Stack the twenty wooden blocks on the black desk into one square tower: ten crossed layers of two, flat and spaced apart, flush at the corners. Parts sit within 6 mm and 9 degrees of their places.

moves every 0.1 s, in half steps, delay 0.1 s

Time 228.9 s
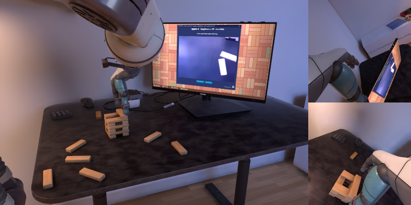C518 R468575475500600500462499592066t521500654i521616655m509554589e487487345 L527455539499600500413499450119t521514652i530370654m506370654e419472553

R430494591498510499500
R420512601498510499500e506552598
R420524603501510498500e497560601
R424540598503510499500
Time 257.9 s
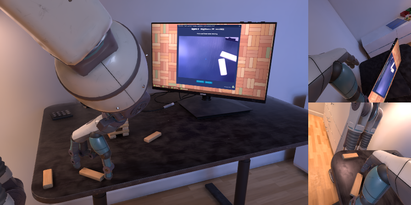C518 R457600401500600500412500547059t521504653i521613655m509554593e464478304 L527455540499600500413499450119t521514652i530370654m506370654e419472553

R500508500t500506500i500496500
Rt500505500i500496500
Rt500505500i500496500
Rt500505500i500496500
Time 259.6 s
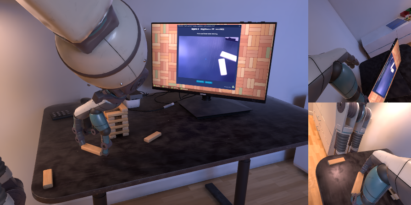C518 R458582415500600500419501559045t521515653i522605655m509554582e466475305 L527455540499600500413499450119t521514652i530370654m506370654e419472553

R505452619500536500500
R504458621500536500500
R504466623501536498500m500501498
R504472621503536499500
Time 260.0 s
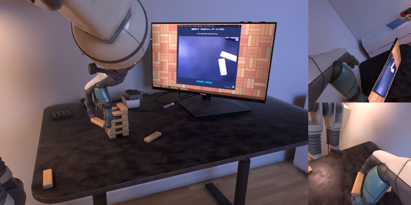C518 R459572444500600498440501580045t521515653i522605655m509555579e474480317 L527455540499600500413499450119t521514652i530370654m506370654e419472553

R503480614503534499500e533532567
R503490601503532499500e528530564
R505500585503526499500e522530557
R502518558503518499500
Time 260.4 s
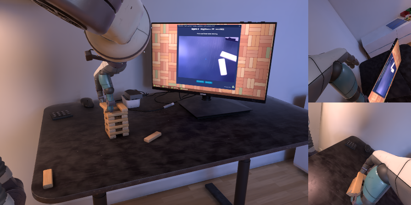C518 R459570463499600499457501590046t521515653i522605655m509555578e481487331 L527455540499600500413499450119t521514652i530370654m506370654e419472553

R502528535503510499500
R501528515501506498500
R500520504
R501512498
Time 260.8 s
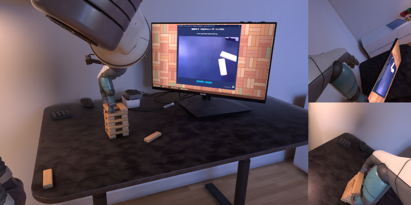C518 R459575468499600499462501592046t521515653i522605655m509555578e481491335 L527455540499600500413499450119t521514652i530370654m506370654e419472553

R501506498503500499500
hold
hold
R500500500t501507500i500492500
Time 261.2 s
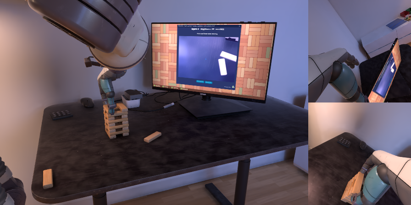C518 R459575468500600500462500592046t522514653i521605655m509555578e481492335 L527455540499600500413499450119t521514652i530370654m506370654e419472553

Rt500502500i500497500
Rt500499500i500501500
hold
Ri500501500
Rt500499500i500501500
R502498501t500497500i500503500
R502494501t500491500i500507500m500499504
R500484500t500489500i500509500m500499507
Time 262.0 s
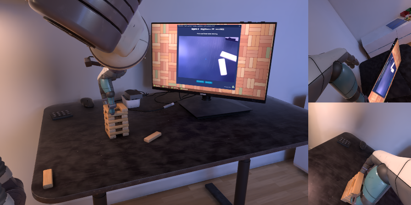C518 R459575468500600500462500592053t521510653i521610655m509555579e481491335 L527455540499600500413499450119t521514652i530370654m506370654e419472553

R497474497t500489500i500508500m500501509
R492474482i500504500m500500508
R480480461t500497500i500501500m499500507
R468496431
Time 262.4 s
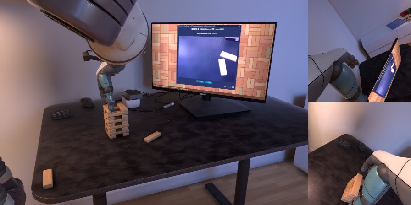C518 R457570464500600500462500593067t521499653i521618655m509555590e480488330 L527455540499600499413499450119t521514652i530370654m506370654e419472553

R459510408i500499500m500500503
R453522395
R451526390
R451532390
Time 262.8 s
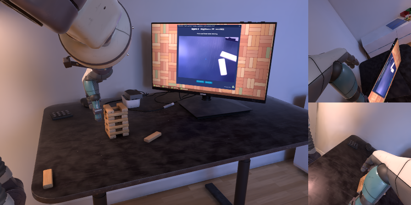C518 R448574443501600500462500593067t521499653i521617655m509555593e470482312 L527455539500600499413499450119t521514652i530370654m506370654e419472553

R452536393
R451538395
R453540395
R453544395
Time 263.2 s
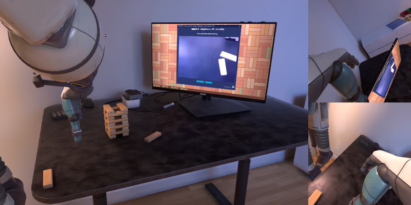C518 R438582420501600500462500592067t521499653i521617655m509555593e458473297 L527455540499600499413499450119t521514652i530370654m506370654e419472553

R454546398
R459548410
R466546426499502502500
R480540450
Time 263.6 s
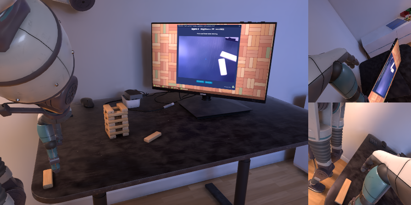C518 R429592400500600500462500593067t521499653i521617655m509555593e451465289 L527455540500600499413499450119t521514652i530370654m506370654e419472553

R491530473
R496514492
R499504497
hold
